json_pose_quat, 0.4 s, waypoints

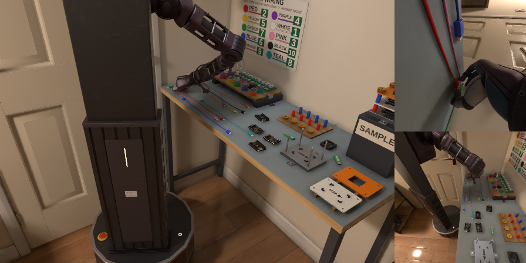R 386 -194 807, 73 24 -64, -32 95 0, 12, tips 14 22 90, 14 57 92, 6 36 62, -8 33 55, -18 33 50. Base. Camera -1053 -221 1446, 85 -4 -53, -4 -100 1
{"arm": {"position": [0.386, -0.194, 0.807], "rotation": [0.419, -0.145, 0.894, 0.068], "gripper": 0.012, "thumb": [0.014, 0.022, 0.090], "index": [0.014, 0.057, 0.092], "middle": [0.006, 0.036, 0.062], "ring": [-0.008, 0.033, 0.055], "little": [-0.018, 0.033, 0.050]}, "base": [0.000, 0.000, 0.000]}

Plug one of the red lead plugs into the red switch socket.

{"arm": {"position": [0.382, -0.187, 0.805], "rotation": [0.419, -0.146, 0.894, 0.067], "gripper": 0.011, "thumb": [0.014, 0.023, 0.090], "ring": [-0.008, 0.034, 0.055], "little": [-0.018, 0.033, 0.049]}}
